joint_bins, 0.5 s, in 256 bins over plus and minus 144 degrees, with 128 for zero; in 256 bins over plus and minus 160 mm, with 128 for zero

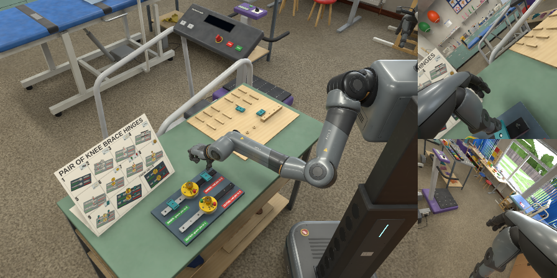R joints 86 79 -53 120 -102 100 -102, 471 -153 477, 0 -1 -100, 94 -34 0, 96, tips 17 -13 122, 29 106 123, 6 107 125, -18 107 121. L joints -48 19 47 105 52 -42 -6, 110 700 97, 8 8 -99, -71 -70 -11, 61, tips 18 -8 124, 27 -86 125, 6 -86 125, -13 -40 66. Torso joints 768. Base. Camera -823 680 1142, 72 -1 -70, -1 -100 0

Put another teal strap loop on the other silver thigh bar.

128 128 128 128 128 128 128 255 128 128 128 128 128 128 128 128 128 128 128 128 139 125 121 134 105 120 144 164 127 128 127 128 128 128 128 128 128 128 128 128 128 128 128 128
